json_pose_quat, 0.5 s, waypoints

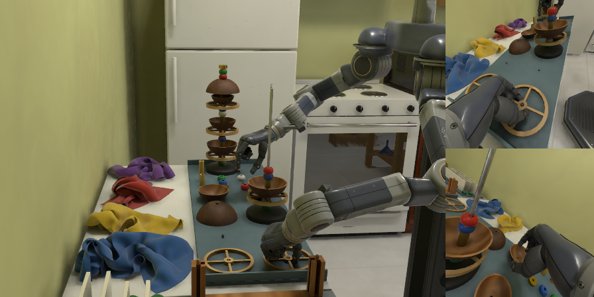R 516 -60 123, 34 26 -90, 88 24 40, 23, tips 14 20 124, 15 73 125, 6 43 74, -10 40 66, -22 39 59. L 471 322 25, -30 -29 -91, -70 71 1, 11, tips 16 -28 125, 15 -64 126, 6 -43 74, -10 -40 66, -21 -39 59. Base. Camera 747 1347 601, -11 -95 -28, -99 11 1
{"right": {"position": [0.516, -0.060, 0.123], "rotation": [0.061, 0.580, 0.784, 0.211], "gripper": 0.023, "thumb": [0.014, 0.020, 0.124], "index": [0.015, 0.073, 0.125], "middle": [0.006, 0.043, 0.074], "ring": [-0.010, 0.040, 0.066], "little": [-0.022, 0.039, 0.059]}, "left": {"position": [0.471, 0.322, 0.025], "rotation": [0.202, 0.373, -0.902, 0.080], "gripper": 0.011, "thumb": [0.016, -0.028, 0.125], "index": [0.015, -0.064, 0.126], "middle": [0.006, -0.043, 0.074], "ring": [-0.010, -0.040, 0.066], "little": [-0.021, -0.039, 0.059]}, "base": [0.000, 0.000, 0.000]}

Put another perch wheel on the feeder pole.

{"right": {"position": [0.541, -0.109, 0.081], "rotation": [0.170, 0.531, 0.790, 0.255], "thumb": [0.015, 0.021, 0.124], "ring": [-0.010, 0.040, 0.065], "little": [-0.021, 0.039, 0.059]}, "left": {"position": [0.470, 0.322, 0.024], "rotation": [0.200, 0.372, -0.903, 0.082], "gripper": 0.000, "thumb": [0.016, -0.044, 0.120], "index": [0.018, -0.050, 0.121], "middle": [0.006, -0.043, 0.071], "ring": [-0.010, -0.040, 0.063], "little": [-0.021, -0.039, 0.056]}}
